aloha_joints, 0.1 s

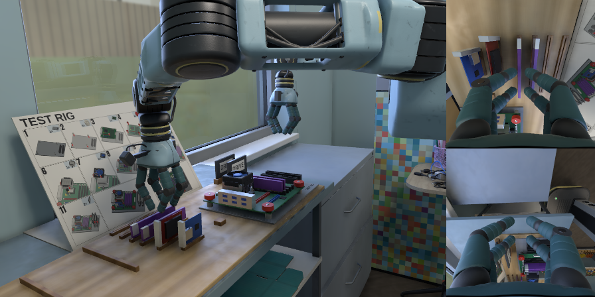R joints 99 59 -103 95 -80 80 35, 501 -279 136, 0 13 -99, -100 2 0, 17, tips 19 -17 131, 19 16 132, -19 17 131, -19 -17 131. L joints 98 51 -113 91 -85 73 38, 514 275 76, 0 0 -100, 100 0 0, 11, tips 19 14 131, 19 -14 131, -19 -14 131, -19 14 131. Torso joints 678. Base. Camera -4 783 342, 56 -80 -22, -82 -56 -5
[1.713, 0.891, -1.972, 1.581, -1.479, 1.275, 0.661, 0.10, 0.019, 0.014, 0.131, 0.019, -0.014, 0.131, -0.019, -0.014, 0.131, -0.019, 0.014, 0.131, 1.722, 1.034, -1.797, 1.651, -1.391, 1.392, 0.613, 0.15, 0.019, -0.017, 0.131, 0.019, 0.016, 0.132, -0.019, 0.017, 0.131, -0.019, -0.017, 0.131, 0.678, 0.000, 0.000, 0.000]

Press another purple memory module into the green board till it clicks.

[1.702, 0.892, -1.976, 1.583, -1.487, 1.261, 0.663, 0.10, 0.019, 0.014, 0.131, 0.019, -0.014, 0.131, -0.019, -0.014, 0.131, -0.019, 0.014, 0.131, 1.722, 1.034, -1.797, 1.651, -1.391, 1.392, 0.613, 0.15, 0.018, -0.016, 0.131, 0.019, 0.016, 0.131, -0.019, 0.018, 0.131, -0.019, -0.017, 0.131, 0.678, 0.000, 0.000, 0.000]
